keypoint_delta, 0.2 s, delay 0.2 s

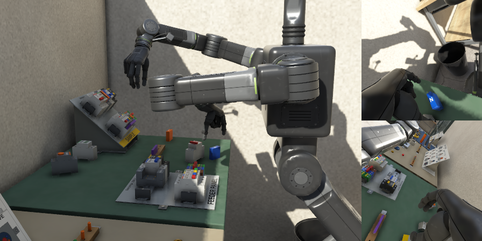R -150 173 1307, 0 100 0, -33 0 -94, 52, tips 15 13 124, 24 80 126, 6 80 125, -10 40 66, -21 39 60. L 130 358 1279, 0 100 0, -76 0 -65, 63, tips 15 6 124, 15 -100 125, 6 -43 74, -10 -40 66, -21 -40 59. Base. Camera 458, 0 23 97, 100 -1 0

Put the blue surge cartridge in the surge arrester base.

R499501499502499504499499496t500500500i500500500m500500500r500500499l500500500 L505529508499501495502500504t500500500i500500500m500500500r500500499l500500500 B500500500
